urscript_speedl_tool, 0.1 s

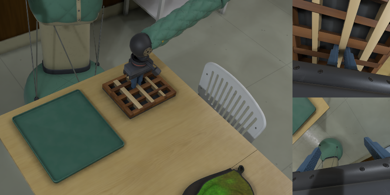R -505 807 968, 0 100 0, -97 0 -22, 110. L 88 1096 1090, 0 100 1, -79 1 -62, 15. Camera 1120, 9 73 68, 99 -12 0

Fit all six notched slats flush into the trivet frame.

speedl(in_tool([0.000, 0.000, 0.000, 0.00, 0.00, 0.00]), a=5) # right
rq_move(0) # right
speedl(in_tool([0.000, 0.000, 0.000, 0.00, 0.00, 0.00]), a=5) # left
rq_move(188) # left
